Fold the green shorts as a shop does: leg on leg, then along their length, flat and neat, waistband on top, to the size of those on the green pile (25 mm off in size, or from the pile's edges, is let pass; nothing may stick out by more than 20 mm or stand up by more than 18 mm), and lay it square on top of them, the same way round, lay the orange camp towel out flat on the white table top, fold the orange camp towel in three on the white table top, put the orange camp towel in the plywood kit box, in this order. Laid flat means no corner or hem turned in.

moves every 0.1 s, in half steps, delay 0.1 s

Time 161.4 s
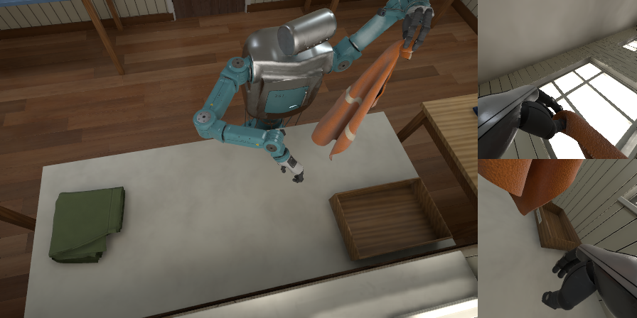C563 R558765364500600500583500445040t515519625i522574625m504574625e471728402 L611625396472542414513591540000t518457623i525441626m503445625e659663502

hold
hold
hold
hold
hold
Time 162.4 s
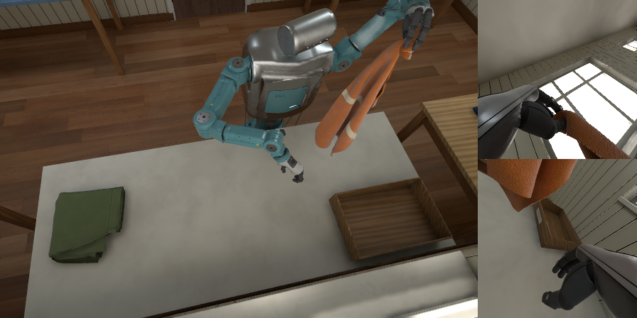C563 R558765364500600500583500445040t515519625i522574625m504574625e471728402 L611625396472542414513591540000t518457623i525441626m503445625e659663502

hold
hold
hold
hold
hold
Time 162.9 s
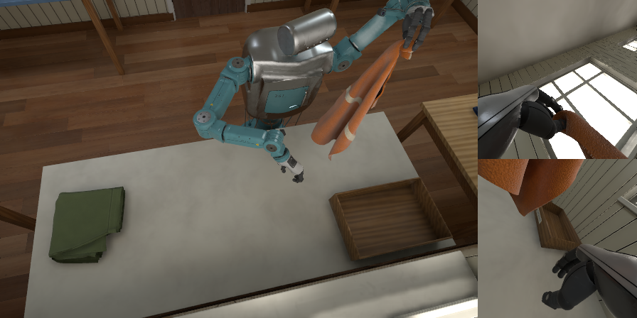C563 R558765364500600500583500445040t515519625i522574625m504574625e471728402 L611625396472542414513591540000t518457623i525441626m503445625e659663502

hold
hold
hold
hold
hold
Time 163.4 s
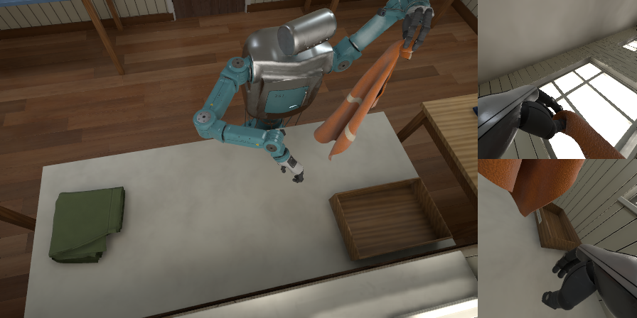C563 R558765364500600500583500445040t515519625i522574625m504574625e471728402 L611625396472542414513591540000t518457623i525441626m503445625e659663502

hold
hold
hold
hold
hold
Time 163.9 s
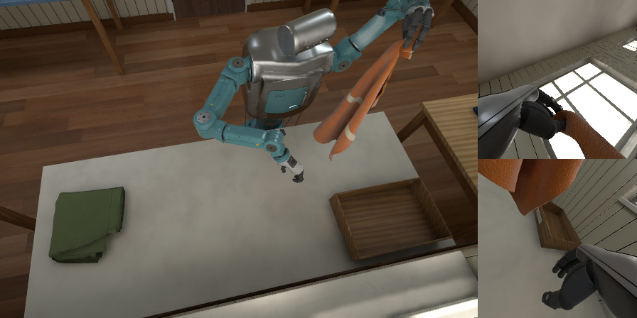C563 R558765364500600500583500445040t515519625i522574625m504574625e471728402 L611625396472542414513591540000t518457623i525441626m503445625e659663502

hold
hold
hold
hold
hold
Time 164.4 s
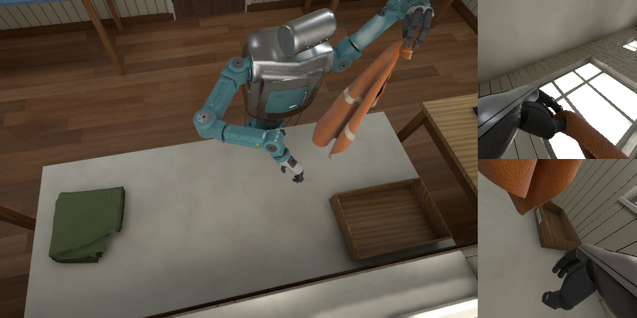C563 R558765364500600500583500445040t515519625i522574625m504574625e471728402 L611625396472542414513591540000t518457623i525441626m503445625e659663502

hold
hold
hold
hold
hold
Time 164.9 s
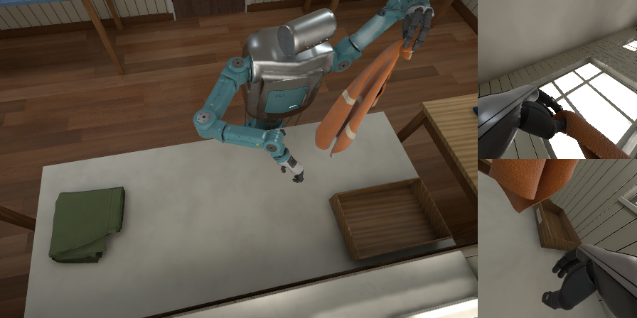C563 R558765364500600500583500445040t515519625i522574625m504574625e471728402 L611625396472542414513591540000t518457623i525441626m503445625e659663502

hold
hold
hold
hold
hold
